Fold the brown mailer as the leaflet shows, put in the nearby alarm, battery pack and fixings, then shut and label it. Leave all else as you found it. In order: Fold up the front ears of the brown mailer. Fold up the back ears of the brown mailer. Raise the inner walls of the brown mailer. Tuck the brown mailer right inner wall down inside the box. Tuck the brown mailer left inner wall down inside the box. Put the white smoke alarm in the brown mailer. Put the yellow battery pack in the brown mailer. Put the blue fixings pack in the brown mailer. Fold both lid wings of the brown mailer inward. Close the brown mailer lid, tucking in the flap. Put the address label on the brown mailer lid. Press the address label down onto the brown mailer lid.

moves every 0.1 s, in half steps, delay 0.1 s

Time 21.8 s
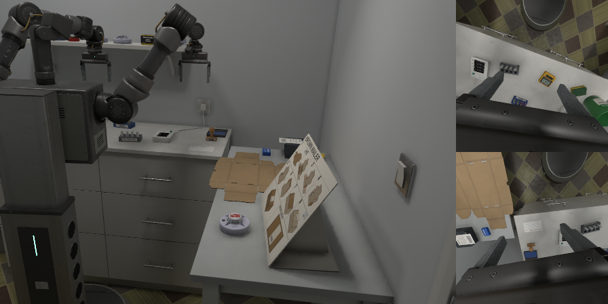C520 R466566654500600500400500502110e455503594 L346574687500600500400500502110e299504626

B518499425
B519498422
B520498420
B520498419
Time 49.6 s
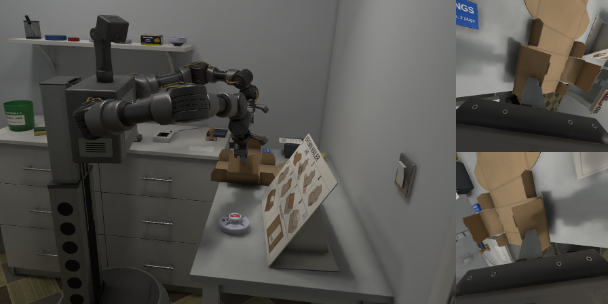C520 R519628581512586549490550414000e475555493 L527628651502586449490450414000e465563706

R509514580481500502500 L492512419520500499500
R502502513481500502500 L499502485519500498500
R496484444482500500500 L506482555516500497500
R490480396480502501500 L511480601519500498500
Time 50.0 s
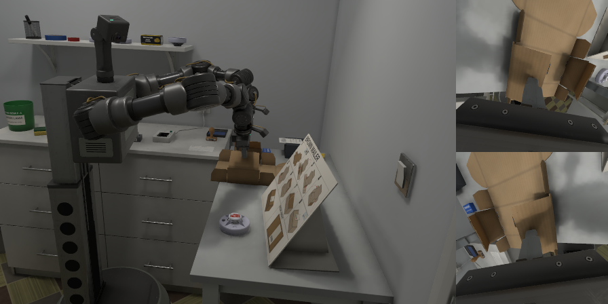C520 R521628591510592537489538408000e481550514 L527628642503592461489462408000e469560696

R486496387479500501500 L509494611523500498500
R488520386475500503500 L511520610526500499500
R490530396475500503500e485486469 L513530605523500498500
R493492426e481472478 L510494577515500499500
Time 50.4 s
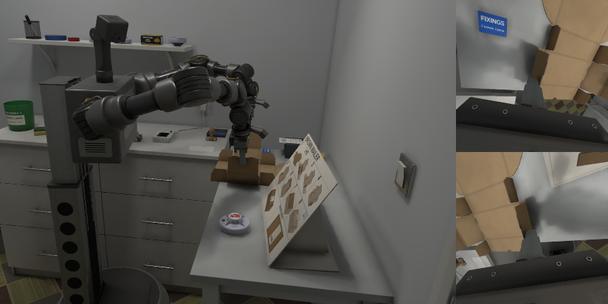C520 R518629568510597523489524404000e476545504 L529629663504597476489476403000e467555698

R500446462494500501530 L500448542507500497530e483454502
R518444491496500500500 L471448509503500488500e463460547
R538474510493500499500 L442478490505498478500e441488595
R559498525490500498500 L429504485506496471500e433510610
